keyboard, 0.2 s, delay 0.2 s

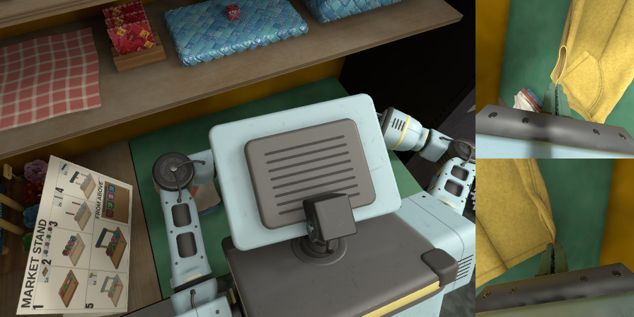R 280 925 691, -29 83 47, -47 -55 69, 3. L 54 856 489, -30 84 46, 46 55 -70, 2. Base. Camera 980, -3 86 52, 100 4 0

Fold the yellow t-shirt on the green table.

R> d1 f4 s3 i1 j1 z2 L> d9 f14 s13 i1 j1 x1
